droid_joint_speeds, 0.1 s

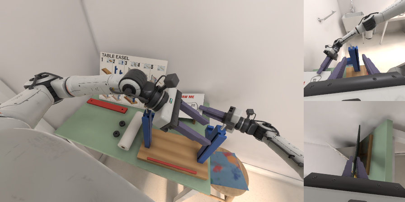R joints 62 15 -87 30 -7 60 -27, 632 12 75, 19 97 -17, 2 -18 -98, 15. L joints 61 54 -64 131 -97 44 -6, 386 -7 226, 20 -82 -53, -97 -23 0, 62. Torso joints 332. Base. Camera 141 40 544, 62 35 -70, 49 -87 0

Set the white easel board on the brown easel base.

[0.00, 0.01, 0.00, 0.02, 0.00, -0.01, 0.00, 1.00, 0.00, 0.00, 0.00, 0.00, 0.00, 0.00, 0.00, 0.51, 0.000, 0.000, 0.000, 0.00]
